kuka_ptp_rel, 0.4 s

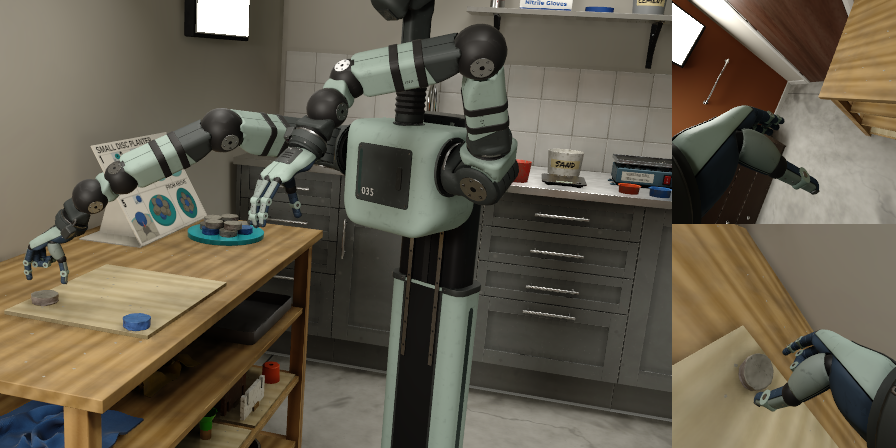R joints 103 4 -31 53 -1 -28 53, 655 -448 62, -1 0 -100, 53 -85 -1, 44, tips 13 0 104, 12 77 105, 6 36 62, -9 34 55. L joints 146 17 54 107 56 -9 -3, 516 85 278, 0 0 -100, -100 0 0, 81, tips 13 10 103, 18 -89 104, 3 -89 105, -11 -90 102. Torso joints 723. Base. Camera 1334 951 549, -73 -65 -23, -68 73 6

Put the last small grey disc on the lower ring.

R: PTP_REL {A1 -3.38, A2 0.44, A3 0.84, A4 -2.59, A5 1.04, A6 0.88, A7 0.95}
R: GRIP(43.8)
